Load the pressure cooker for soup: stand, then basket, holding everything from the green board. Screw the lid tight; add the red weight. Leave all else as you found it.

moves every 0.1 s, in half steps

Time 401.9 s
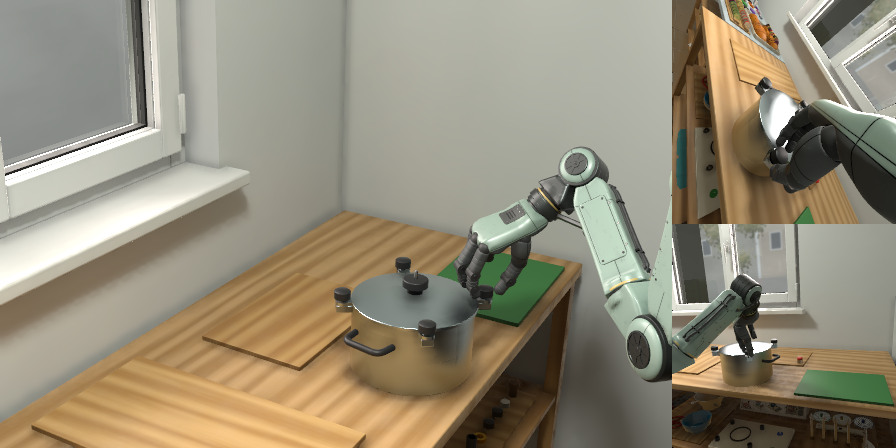C522 R573684626484597516405490470032t519530649i531581650m508581650r487549580e630675560

hold
hold
hold
hold
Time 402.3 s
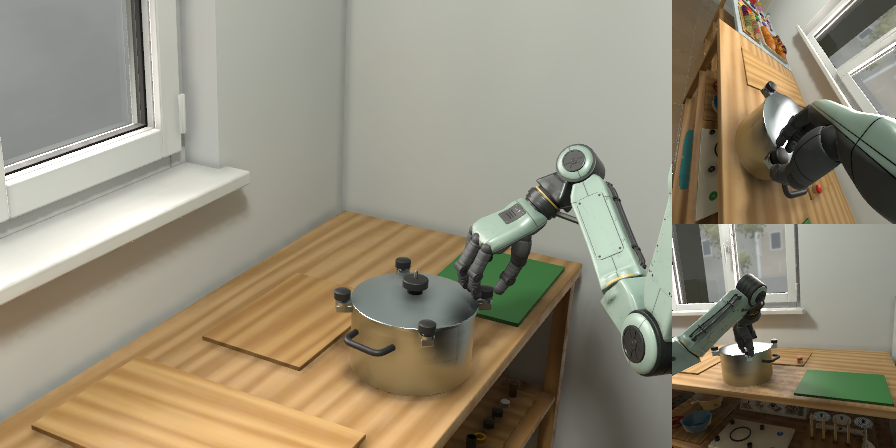C522 R573684626484598515407489466032t519530649i531581650m508581650r487549580e629675562

R499500502500504500500t500504499i500496499m500498500
R499500502501506498500t500506499i500493499m500495500
R500500500501508498500t500505500i500494500
R499500497500510500500t500503500i500501500m500495500
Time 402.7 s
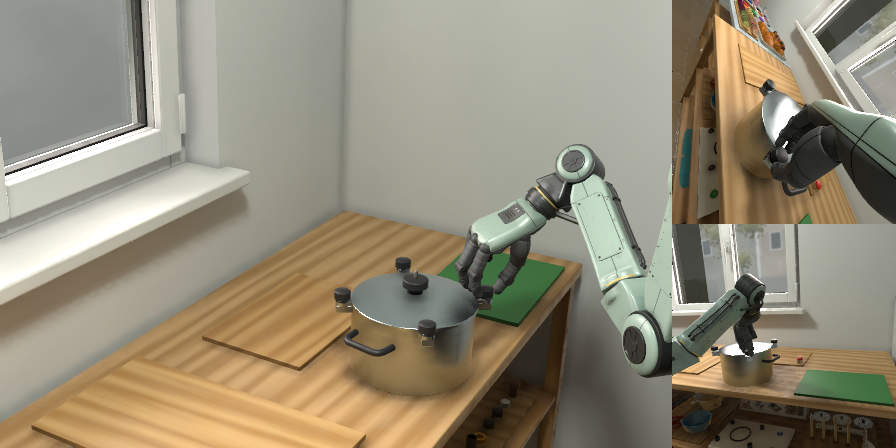C522 R573684626485598516405490469025t519534648i531577650m508578650r487549580e630675561

R501500498497518501500t500501500i500499500m500499500
R500500500496530500500t501505499i499497499m500498499r500500498
R498500499496550500500t502508498i499495499m500496498r500500496
R498500499494568499500t502507498i499496499m500497498
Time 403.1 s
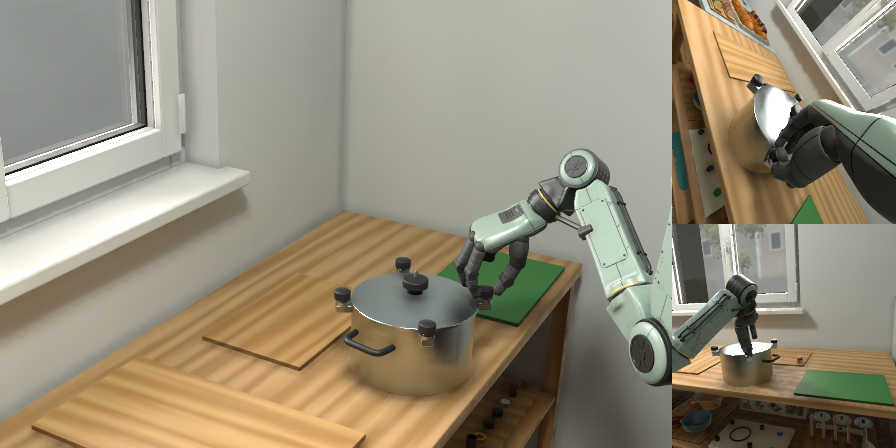C522 R573684626489598516401490494023t519535649i531577650m508577650r487549578e631676555

R498500499491574500500t502506499i500497499r500500496
R498500499489574504500r500500497
R500498500490570506500t502507498i499496499m499496499r500500497
R500498500490568506500t502508498r500501497
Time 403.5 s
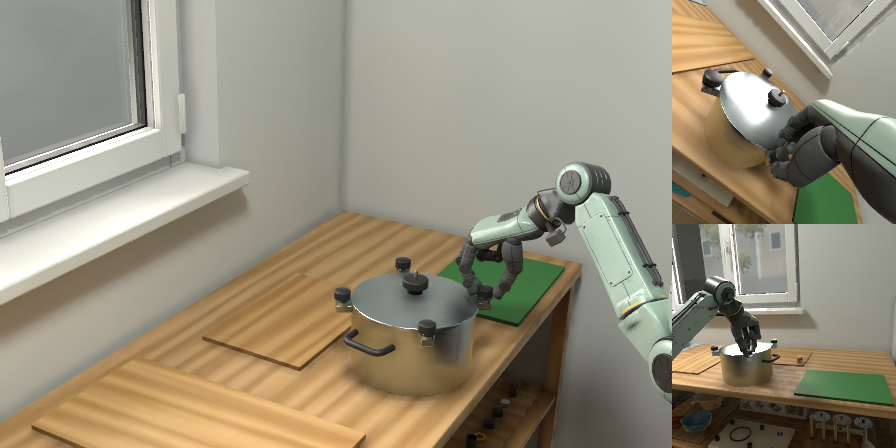C522 R573684626495599512413490548023t519535648i531577650m508577649r487549573e636676544

R500500500491566509500t502509498i499494499m500495499r500501497
R500500500493562510500r500501497
R500500500493562510500t501509498r500501497
R500500500495562511500
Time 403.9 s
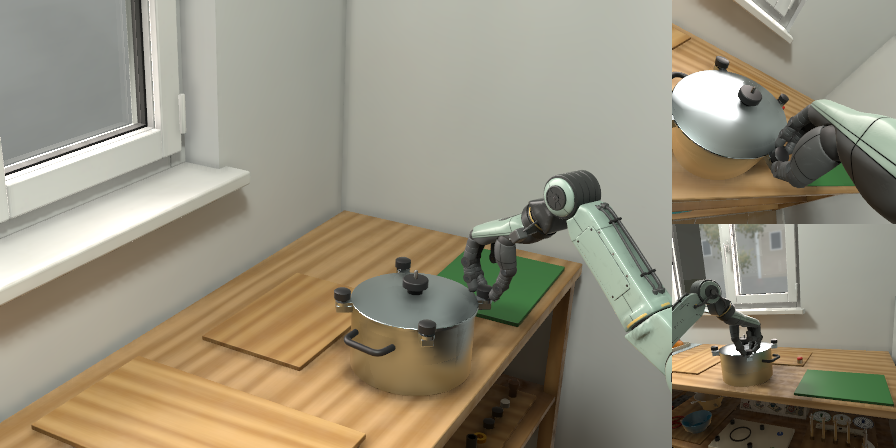C522 R573684626493599507447490584022t519536648i531577650m508577649r487550570e640675539

R500500500496562512500
R501500498496562512500t502509498r500501499
R501500498497562510500
R501500498499564511500
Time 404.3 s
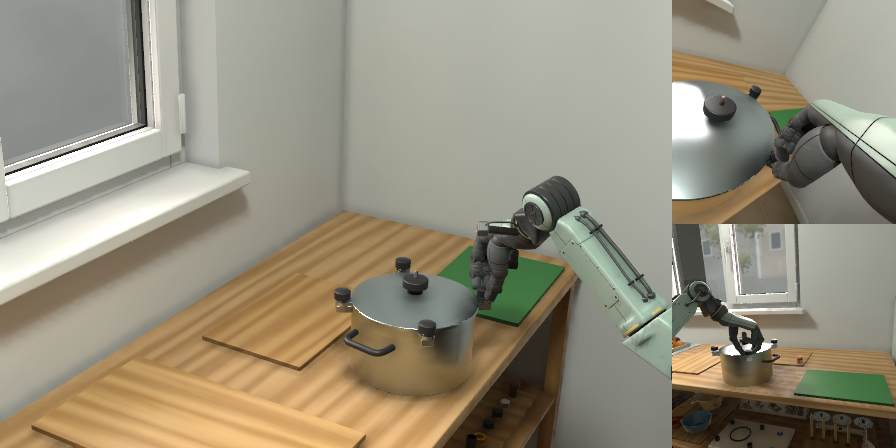C522 R573685626488599510492489599022t518536648i531576650m509577650r487551568e641675541

R501498498501570512500t504506499i499496499m499496499
R499498497502572510500
R498498499504574506500
R498498499503562504500t506507499
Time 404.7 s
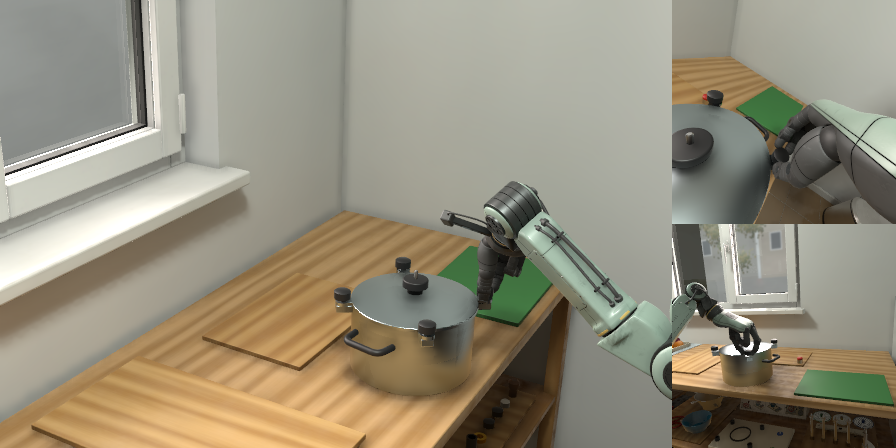C522 R573684626488598518545489589022t517535648i531576650m508577650r487551568e634676549

R498498499499532502500t506508498i499495498
Rt507509498
Rt505510498i499494498m500495498
R500498500500500500500
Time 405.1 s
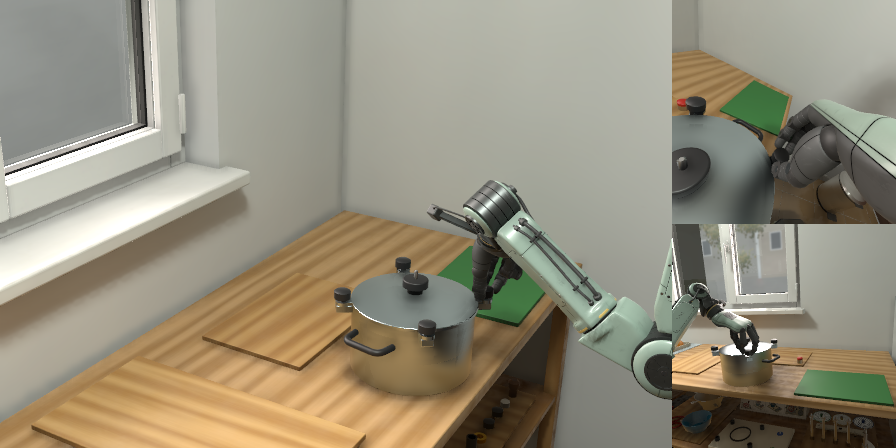C522 R573684626490598520557489582022t519535648i531576650m508577650r487551568e629676551

R500500500t502505499i499497499m500497499
R500500500500496500500t500501500i499500500m500499500
R500498500500492500500t500499500i500501500m500501500
R502500501500490500500m500501500
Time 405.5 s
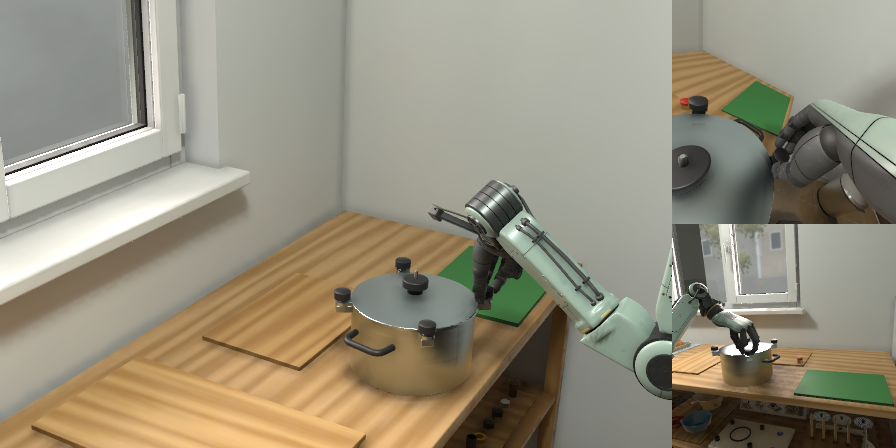C522 R573684626490598519554489583024t518534649i531578650m508578650r487551568e630676551

R502500501499478497500t501499500i500501500m500501500
R502500501497458496500m500502500
R502500501498442495500t500497500i500503500m500504500
R502500501499434493500
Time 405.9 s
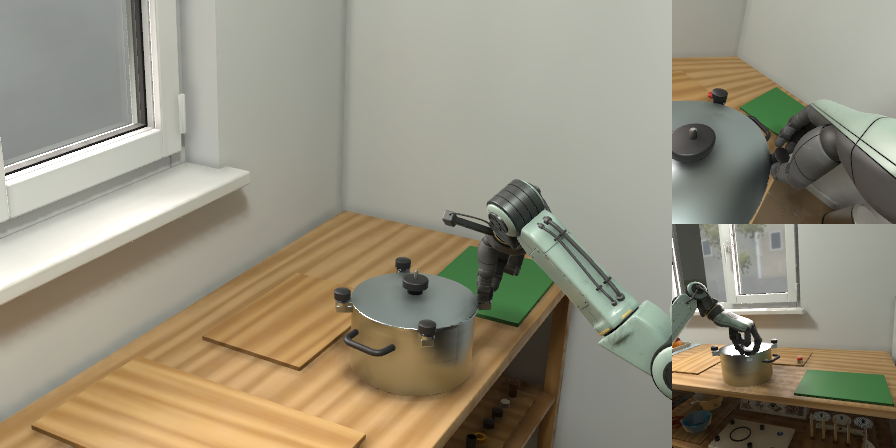C522 R573684626488598514527490596028t519533649i531579650m508580650r487551568e637676546

R502500501500432491500i500503500r500499501
R501500503501434489500r500498506
R499500502501436489500t501500500r500497508
R499498502503436490500r500498508
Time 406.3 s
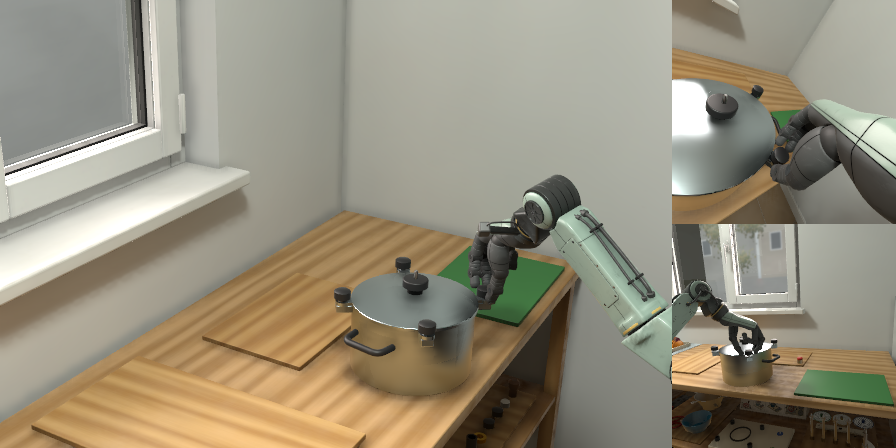C522 R573685626490599508476490597032t519531649i531582650m508582650r487549573e641675540

R500498500505442491500r500499506
R500500500504466496500
R500500500501488498500
R500500500500498500500r500500501
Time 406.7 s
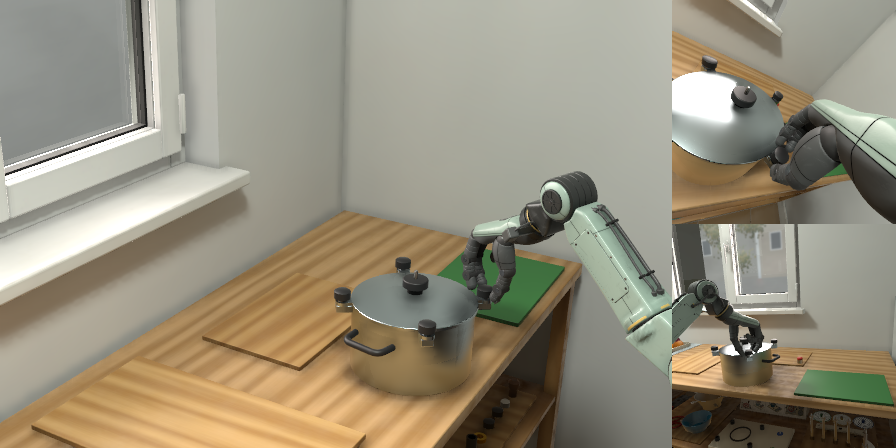C522 R573684626493599508450490586032t519531649i531582650m508582650r487548579e640675539

hold
hold
R500500500500504500500t500502500i499497500m500498500
R500500500499506502500t500505500i499494500m500494500
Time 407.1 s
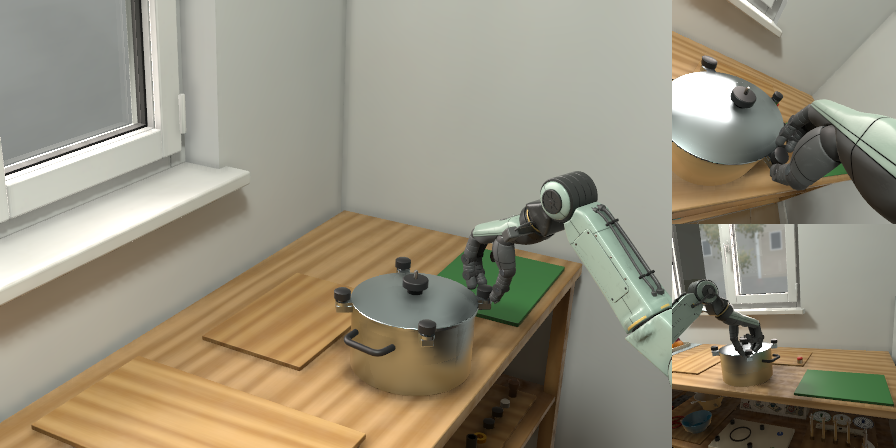C522 R573684626493599508451489586032t519531649i531581650m508582650r487548579e640675539

R500500500499508502500t500505500i500494500
R500500500499510502500t500505500i500494500m500494500
R500500500498518504500t500500499i500498500m500499500
R501500498497528505500t501504499i499497499m500498499
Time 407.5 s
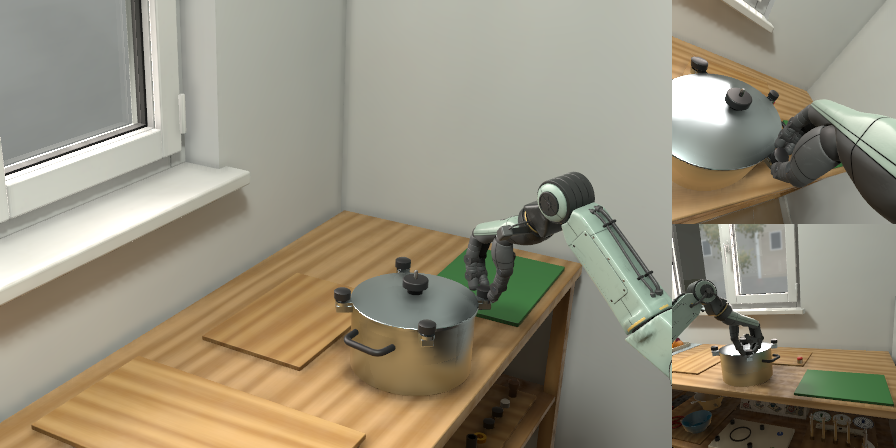C522 R573684626491599508459489591024t519534649i531577651m508577651r487548579e641675539

R501502498496542507500t502508498i499495498m500496498r500501497
R501502498497554510500t502511498i499494498m500494498r500500496
R501500498500558509500m500494497
R503500499500560509500t503506499i499497499m500495498r500500497
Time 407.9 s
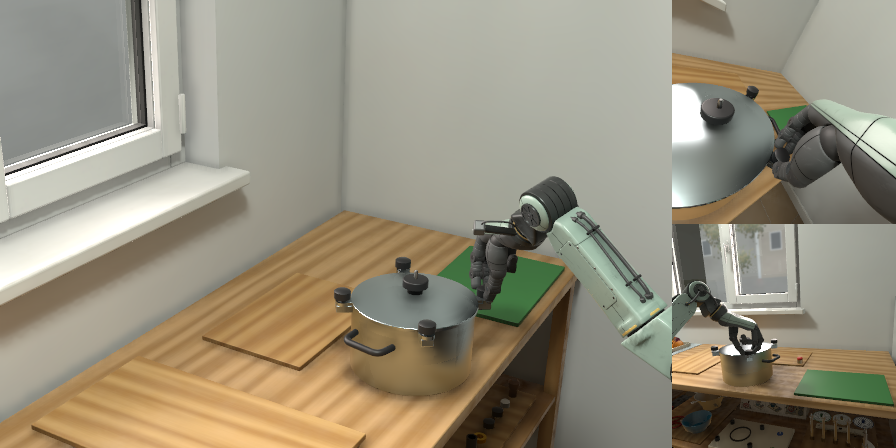C522 R573684626488599510496489599022t517536648i531575650m508578650r487548576e641675542

R503500499500560509500t505506499i499496499r500500497
R501498498501556507500t506508499m499494498r500500497
R498498499501534503500t507509498i498494498r500501497
Rr500501497
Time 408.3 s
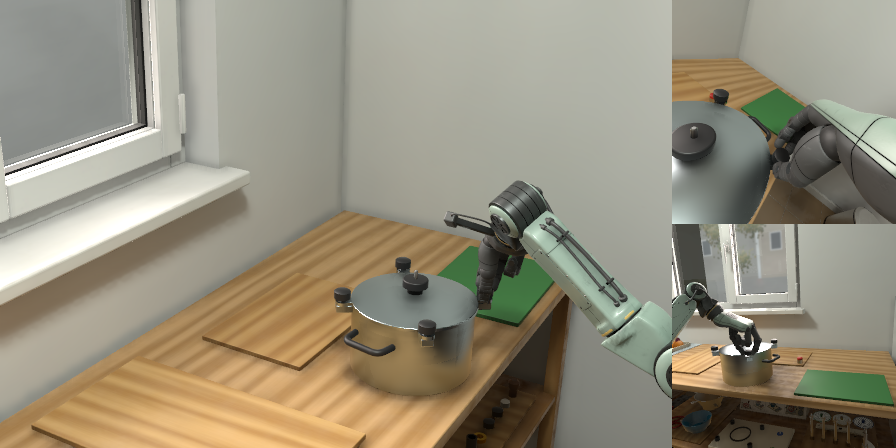C522 R573684626487598516533489594022t517536648i531576650m508577650r487549572e636676547

R503498499500502500500m500494498r500501497
R503498499t507509498r500501497
hold
Rt505507499i499496499m500496499
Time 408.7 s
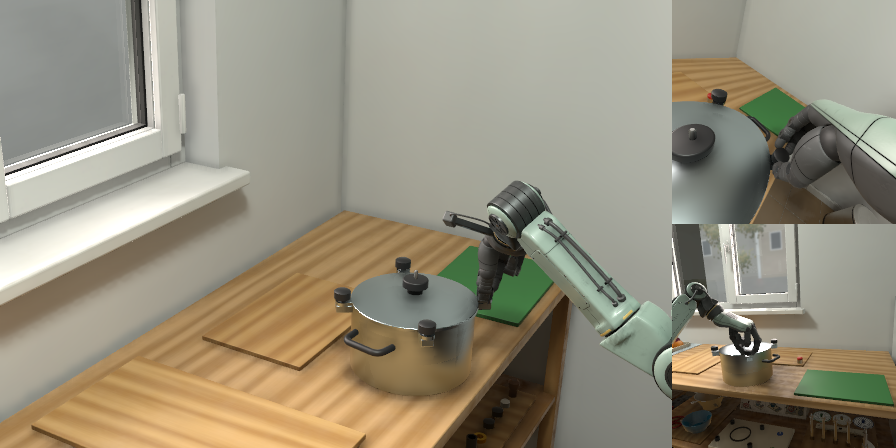C522 R573684626488598516534489594022t517535648i531576650m508577650r487550569e636676547

R501498498500498500500t502502500i500499500m500499500r500500501
R503498499500494500500t500499500i500501500m500501500r500499501
R503500499498490499500
R500500500498486499500t500499500i500501500m500501500
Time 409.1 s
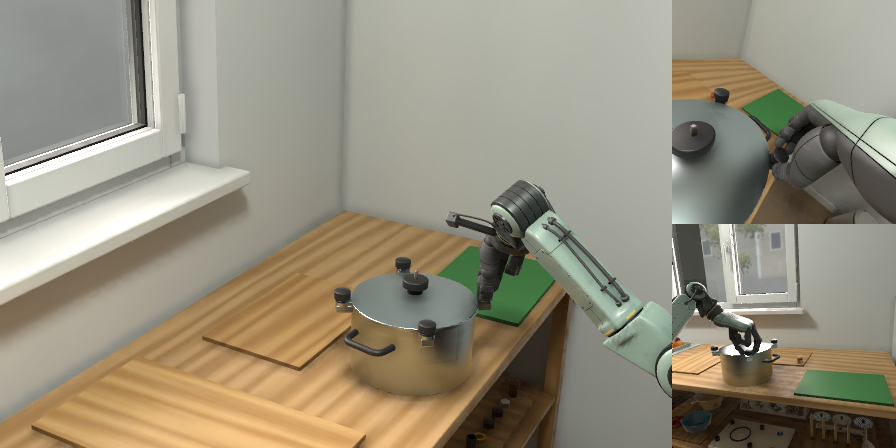C522 R573684626487598515529489595025t517534649i531578650m508578650r487549569e637676546

R499498502498468495500t500499500m500501500
R499500502498448490500t500497500i500503500m500503500
R502500501499440488500t500497500m500504500
R502498501499440488500i500503500r500500501
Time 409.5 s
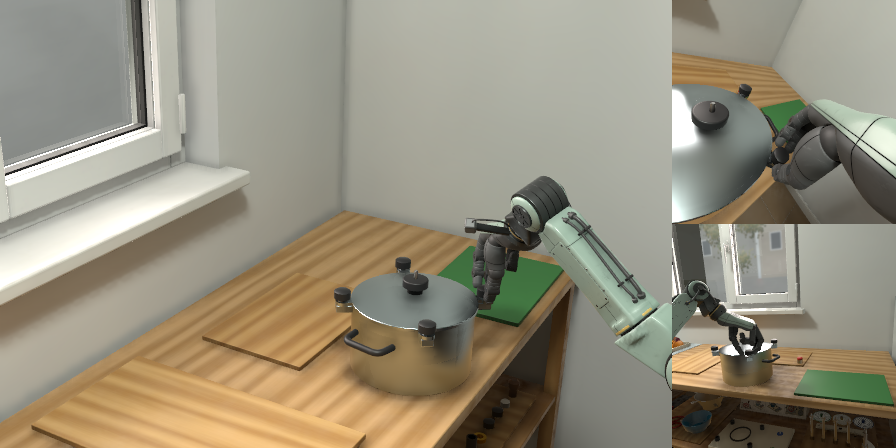C522 R573684626490599509495490599030t517531649i531580650m508581650r487549569e640676543

R499500502501440489500t502499500m500501500r500499505
R497500501501440489500r500499507
R499500502501442489500t502500500r500499507
R501500503502440492500r500500505
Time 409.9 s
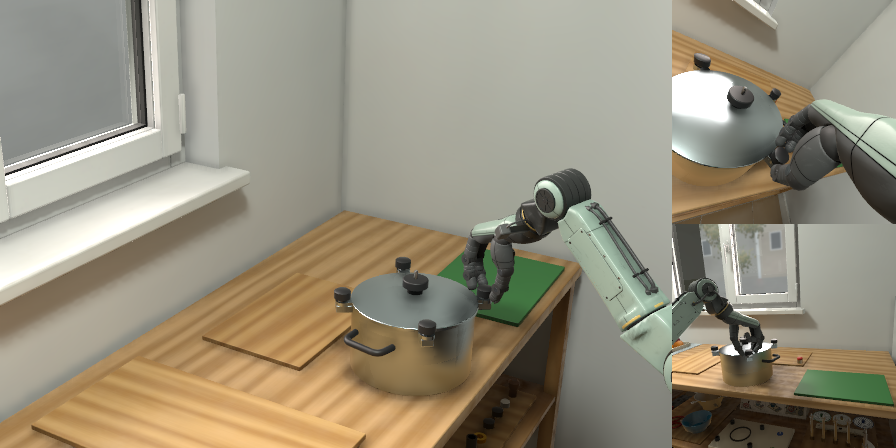C522 R573684626495600506451492587032t518531649i531582650m508582650r487548576e639676541

R502500501498440495500t501500500
R501500503497444496500r500500502
R501498503498466499500r500500501
hold
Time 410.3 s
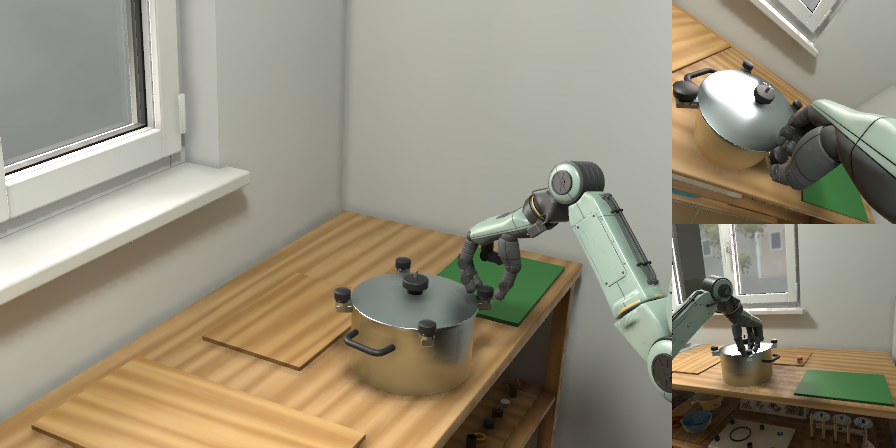C522 R573684627496600504422495562032t519531649i531582650m508582650r487548579e635676546

R501500498500498500500
hold
hold
R497500501498504499500t500502500i499496499m500497499
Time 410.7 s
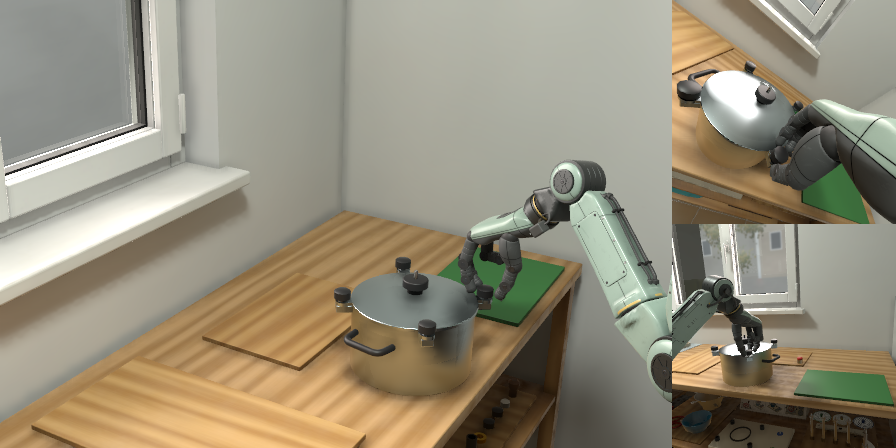C522 R573684626496600504421495561032t519531649i531582650m508582650r487548579e635676546

R497500501498506499500t500505500i499493499m500494499
R500500500500508500500
R501500498500508500500t500504500i500499500m500496500
R501500498500508500500t501506498i500497499m500498499
